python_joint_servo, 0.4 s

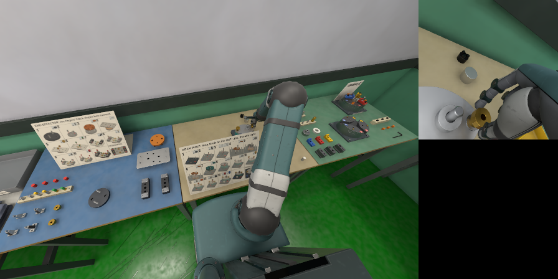R joints 28 46 98 0 1, 615 -283 98, 0 1 -100, 87 -49 0, 6, tips 3 31 125, 26 60 125, 7 45 69. Torso joints 694. Base. Camera 13 158 818, 59 -12 -80, -20 -98 0
arm.servo_j([0.497, 0.796, 1.707, -0.006, 0.013])
arm.gripper.move(0.006)
arm.move_thumb(0.003, 0.031, 0.125)
arm.move_index(0.026, 0.060, 0.125)
arm.move_middle(0.007, 0.045, 0.069)
torso.move(0.694)
base.move(0.000, 0.000, 0.000)

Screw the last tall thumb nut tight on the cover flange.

arm.servo_j([0.498, 0.796, 1.708, -0.006, 0.013])
arm.gripper.move(0.011)
arm.move_thumb(0.000, 0.027, 0.124)
arm.move_index(0.030, 0.064, 0.125)
